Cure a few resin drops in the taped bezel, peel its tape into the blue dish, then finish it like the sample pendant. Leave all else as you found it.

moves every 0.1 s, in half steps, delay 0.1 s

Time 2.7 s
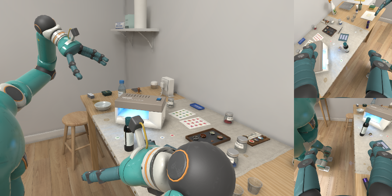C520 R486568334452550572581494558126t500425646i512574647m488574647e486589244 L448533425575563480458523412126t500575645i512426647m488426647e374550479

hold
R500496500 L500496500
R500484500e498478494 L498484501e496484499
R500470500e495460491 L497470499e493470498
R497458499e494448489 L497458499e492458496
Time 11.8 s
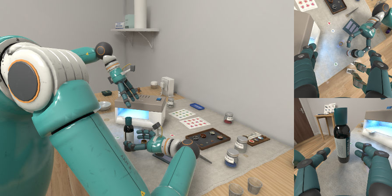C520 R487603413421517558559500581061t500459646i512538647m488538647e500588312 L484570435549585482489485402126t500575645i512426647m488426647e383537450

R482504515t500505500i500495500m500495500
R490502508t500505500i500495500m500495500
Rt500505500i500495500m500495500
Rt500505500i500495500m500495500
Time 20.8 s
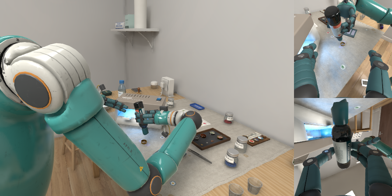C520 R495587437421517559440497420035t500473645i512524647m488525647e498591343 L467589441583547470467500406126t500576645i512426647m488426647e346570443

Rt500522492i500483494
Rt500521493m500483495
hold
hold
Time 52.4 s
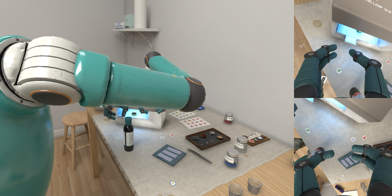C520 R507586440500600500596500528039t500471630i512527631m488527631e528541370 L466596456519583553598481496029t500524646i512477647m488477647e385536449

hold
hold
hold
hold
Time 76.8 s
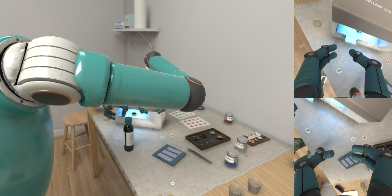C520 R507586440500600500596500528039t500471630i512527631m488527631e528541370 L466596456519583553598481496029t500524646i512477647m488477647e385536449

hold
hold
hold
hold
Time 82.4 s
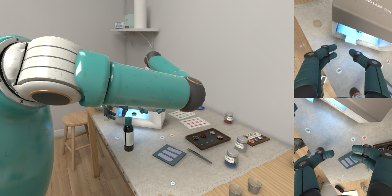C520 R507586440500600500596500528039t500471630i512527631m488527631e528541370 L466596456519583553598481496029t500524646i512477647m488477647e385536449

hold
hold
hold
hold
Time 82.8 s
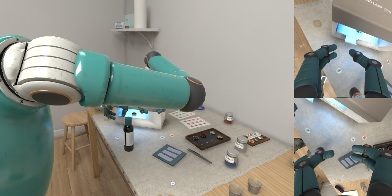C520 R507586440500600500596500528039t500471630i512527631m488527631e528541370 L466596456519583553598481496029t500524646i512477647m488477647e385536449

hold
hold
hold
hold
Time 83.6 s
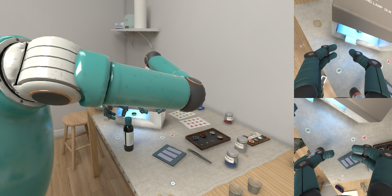C520 R507586440500600500596500528039t500471630i512527631m488527631e528541370 L466596456519583553598481496029t500524646i512477647m488477647e385536449

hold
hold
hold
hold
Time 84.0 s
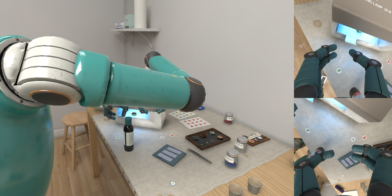C520 R507586440500600500596500528039t500471630i512527631m488527631e528541370 L466596456519583553598481496029t500524646i512477647m488477647e385536449

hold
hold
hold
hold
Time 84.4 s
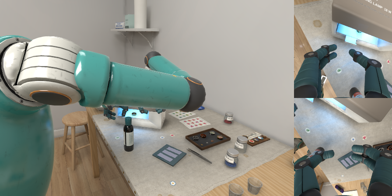C520 R507586440500600500596500528039t500471630i512527631m488527631e528541370 L466596456519583553598481496029t500524646i512477647m488477647e385536449

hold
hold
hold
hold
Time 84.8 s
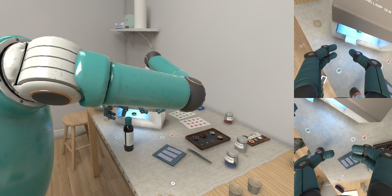C520 R507586440500600500596500528039t500471630i512527631m488527631e528541370 L466596456519583553598481496029t500524646i512477647m488477647e385536449

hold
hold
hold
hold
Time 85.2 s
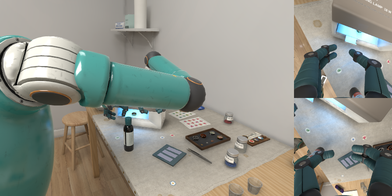C520 R507586440500600500596500528039t500471630i512527631m488527631e528541370 L466596456519583553598481496029t500524646i512477647m488477647e385536449

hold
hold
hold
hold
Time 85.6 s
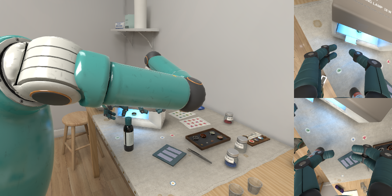C520 R507586440500600500596500528039t500471630i512527631m488527631e528541370 L466596456519583553598481496029t500524646i512477647m488477647e385536449

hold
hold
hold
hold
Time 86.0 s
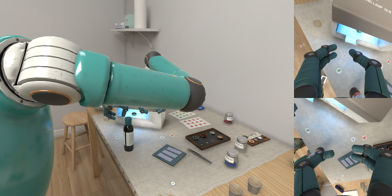C520 R507586440500600500596500528039t500471630i512527631m488527631e528541370 L466596456519583553598481496029t500524646i512477647m488477647e385536449

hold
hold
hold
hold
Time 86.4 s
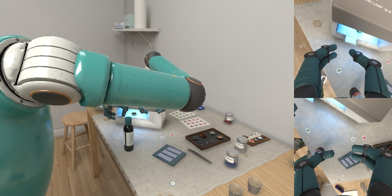C520 R507586440500600500596500528039t500471630i512527631m488527631e528541370 L466596456519583553598481496029t500524646i512477647m488477647e385536449

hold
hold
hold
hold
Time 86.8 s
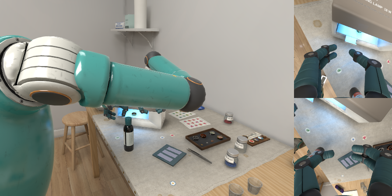C520 R507586440500600500596500528039t500471630i512527631m488527631e528541370 L466596456519583553598481496029t500524646i512477647m488477647e385536449

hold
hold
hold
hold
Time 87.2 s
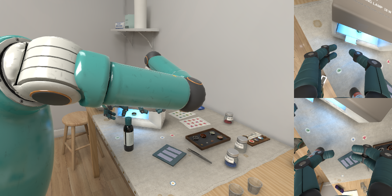C520 R507586440500600500596500528039t500471630i512527631m488527631e528541370 L466596456519583553598481496029t500524646i512477647m488477647e385536449

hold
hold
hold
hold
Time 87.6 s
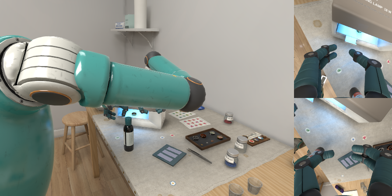C520 R507586440500600500596500528039t500471630i512527631m488527631e528541370 L466596456519583553598481496029t500524646i512477647m488477647e385536449

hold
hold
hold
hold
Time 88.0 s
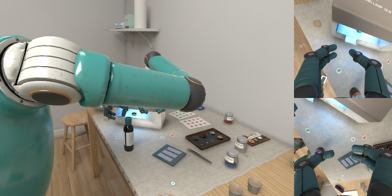C520 R507586440500600500596500528039t500471630i512527631m488527631e528541370 L466596456519583553598481496029t500524646i512477647m488477647e385536449

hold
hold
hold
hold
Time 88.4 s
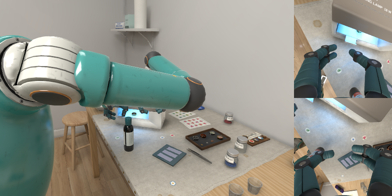C520 R507586440500600500596500528039t500471630i512527631m488527631e528541370 L466596456519583553598481496029t500524646i512477647m488477647e385536449

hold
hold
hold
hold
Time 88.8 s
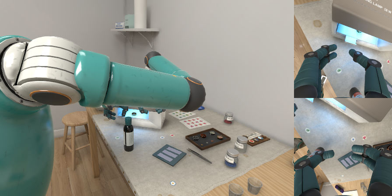C520 R507586440500600500596500528039t500471630i512527631m488527631e528541370 L466596456519583553598481496029t500524646i512477647m488477647e385536449

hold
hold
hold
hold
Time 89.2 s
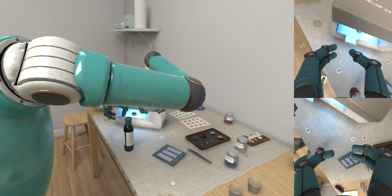C520 R507586440500600500596500528039t500471630i512527631m488527631e528541370 L466596456519583553598481496029t500524646i512477647m488477647e385536449

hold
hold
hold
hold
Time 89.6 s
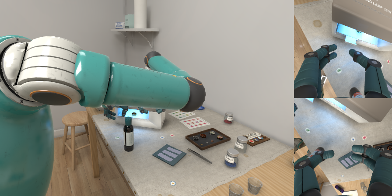C520 R507586440500600500596500528039t500471630i512527631m488527631e528541370 L466596456519583553598481496029t500524646i512477647m488477647e385536449

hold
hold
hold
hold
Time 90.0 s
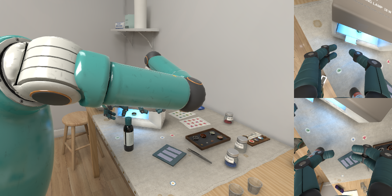C520 R507586440500600500596500528039t500471630i512527631m488527631e528541370 L466596456519583553598481496029t500524646i512477647m488477647e385536449

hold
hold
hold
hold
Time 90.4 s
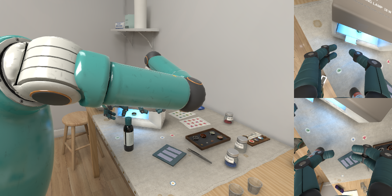C520 R507586440500600500596500528039t500471630i512527631m488527631e528541370 L466596456519583553598481496029t500524646i512477647m488477647e385536449

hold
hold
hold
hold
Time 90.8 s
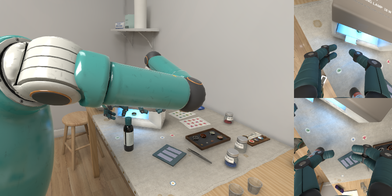C520 R507586440500600500596500528039t500471630i512527631m488527631e528541370 L466596456519583553598481496029t500524646i512477647m488477647e385536449

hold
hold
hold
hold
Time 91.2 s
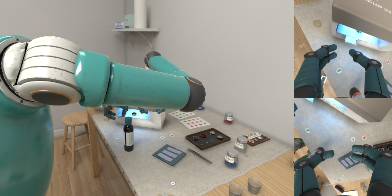C520 R507586440500600500596500528039t500471630i512527631m488527631e528541370 L466596456519583553598481496029t500524646i512477647m488477647e385536449

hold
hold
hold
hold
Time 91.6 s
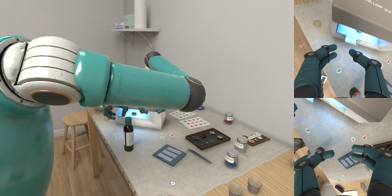C520 R507586440500600500596500528039t500471630i512527631m488527631e528541370 L466596456519583553598481496029t500524646i512477647m488477647e385536449

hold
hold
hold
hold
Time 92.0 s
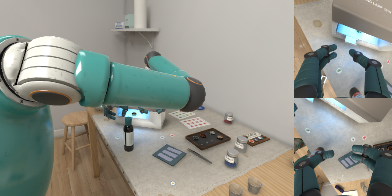C520 R507586440500600500596500528039t500471630i512527631m488527631e528541370 L466596456519583553598481496029t500524646i512477647m488477647e385536449

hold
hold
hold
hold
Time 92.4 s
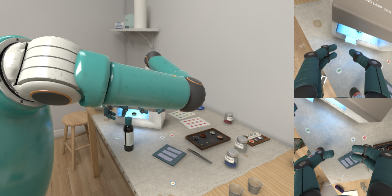C520 R507586440500600500596500528039t500471630i512527631m488527631e528541370 L466596456519583553598481496029t500524646i512477647m488477647e385536449

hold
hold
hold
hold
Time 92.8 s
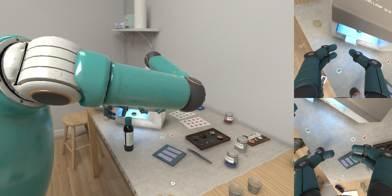C520 R507586440500600500596500528039t500471630i512527631m488527631e528541370 L466596456519583553598481496029t500524646i512477647m488477647e385536449

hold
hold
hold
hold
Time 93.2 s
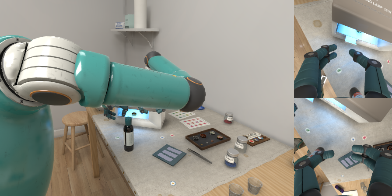C520 R507586440500600500596500528039t500471630i512527631m488527631e528541370 L466596456519583553598481496029t500524646i512477647m488477647e385536449

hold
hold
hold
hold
